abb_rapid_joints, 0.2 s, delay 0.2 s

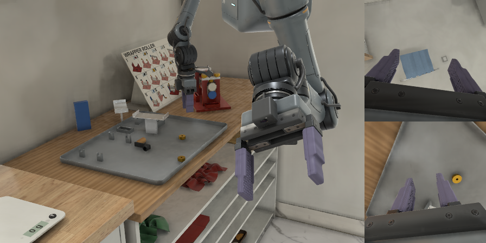R joints 76 85 -135 127 -37 -33 107, 176 -385 951, 0 0 -100, -16 99 0, 42. L joints -20 0 66 134 0 -70 -10, 161 702 1208, 19 82 -54, -77 47 44, 94. Torso joints 625. Base. Camera 331 1212 1499, -8 -93 -35, -99 10 -4
T_ROB_R: MoveAbsJ [75.7,85.1,-135.4,127.0,-37.0,-32.5,107.0], vmax, fine, tool0;
T_ROB_R: g_MoveTo 42.1;
T_ROB_L: MoveAbsJ [-19.9,-0.1,66.1,134.1,0.1,-70.1,-9.9], vmax, fine, tool0;
T_ROB_L: g_MoveTo 94.0;
Set_torso [625.2];
Set_base [0.0,0.0,0.0];

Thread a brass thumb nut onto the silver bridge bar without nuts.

T_ROB_R: MoveAbsJ [62.8,72.1,-123.2,124.4,-39.0,-36.4,101.3], vmax, fine, tool0;
T_ROB_L: MoveAbsJ [-19.9,-0.1,66.1,134.0,0.0,-70.1,-9.8], vmax, fine, tool0;
Set_base [0.1,0.0,0.0];
